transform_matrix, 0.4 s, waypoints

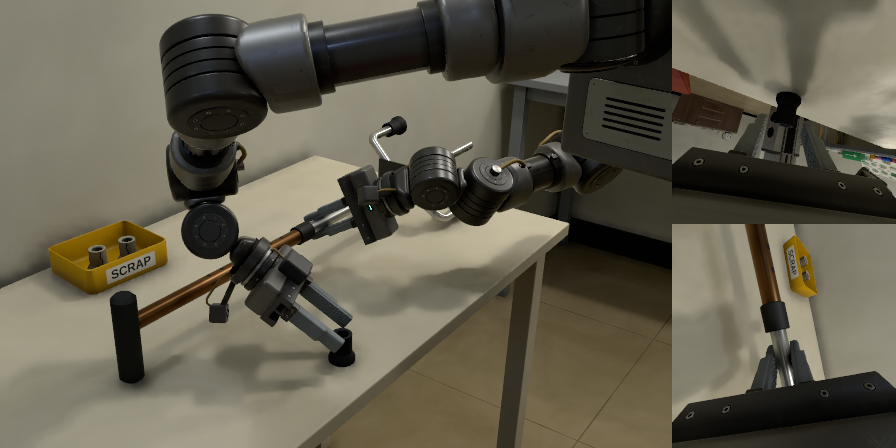R 517 224 74, 75 46 -47, 50 8 86, 18. L 301 385 48, -65 -45 -61, 57 -82 0, 50. Base. Camera -341 1004 607, 66 -63 -42, -69 -72 0
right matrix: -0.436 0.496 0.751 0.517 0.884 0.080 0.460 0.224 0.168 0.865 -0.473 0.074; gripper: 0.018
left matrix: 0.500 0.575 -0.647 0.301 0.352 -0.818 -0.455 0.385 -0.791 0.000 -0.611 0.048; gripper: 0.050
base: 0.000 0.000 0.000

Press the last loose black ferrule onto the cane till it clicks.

right matrix: -0.437 0.493 0.752 0.516 0.883 0.078 0.462 0.224 0.169 0.866 -0.470 0.076; gripper: 0.000
left matrix: 0.503 0.577 -0.644 0.290 0.353 -0.817 -0.456 0.378 -0.789 0.003 -0.614 0.027
